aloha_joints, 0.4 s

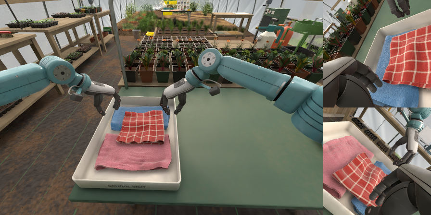R joints 100 22 -83 66 114 -66 -49, 604 -41 97, 0 4 -100, 4 100 4, 13, tips 15 33 124, 21 61 126, 4 61 125. L joints 103 47 -88 87 91 -56 -4, 624 209 88, -2 3 -100, -73 68 4, 40, tips 15 -20 124, 22 -74 125, 4 -74 125. Torso joints 189. Base. Head 0 40. Camera 206 0 450, 77 0 -64, 0 -100 0
[1.792, 0.827, -1.536, 1.524, 1.588, -0.981, -0.062, 0.41, 0.015, -0.020, 0.124, 0.022, -0.074, 0.125, 0.004, -0.074, 0.125, 1.751, 0.381, -1.448, 1.155, 1.983, -1.159, -0.858, 0.13, 0.015, 0.033, 0.124, 0.021, 0.061, 0.126, 0.004, 0.061, 0.125, 0.189, 0.000, 0.000, 0.000, 0.000, 0.699]

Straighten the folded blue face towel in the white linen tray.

[1.832, 0.806, -1.605, 1.601, 1.374, -1.003, 0.383, 0.42, 0.016, -0.020, 0.124, 0.022, -0.074, 0.125, 0.004, -0.074, 0.125, 1.754, 0.382, -1.448, 1.157, 1.983, -1.160, -0.855, 0.14, 0.015, 0.033, 0.124, 0.021, 0.060, 0.125, 0.004, 0.061, 0.125, 0.188, 0.000, 0.000, 0.000, 0.000, 0.699]
